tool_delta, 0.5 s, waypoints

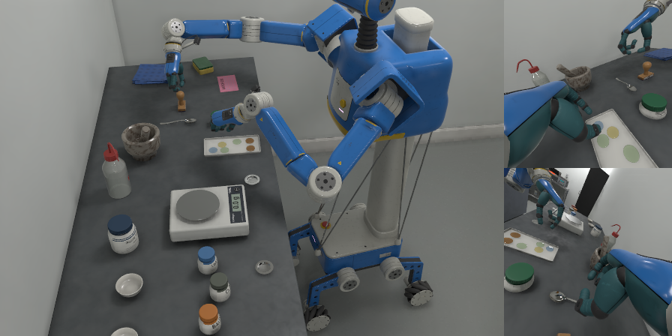R -298 1047 1701, 17 97 -16, -27 -11 -96, 11, tips 17 28 106, 18 64 107, 6 44 73. L -134 1072 1486, -11 89 45, 99 8 9, 14, tips 15 -27 124, 15 -67 125, 6 -44 74. Base. Camera 1176, -2 64 77, 100 3 0

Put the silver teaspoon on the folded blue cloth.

R480526524513483473502t500499501i499503501m500500501 L500500500500500500501t500500500i500500500m500500500 B500500500
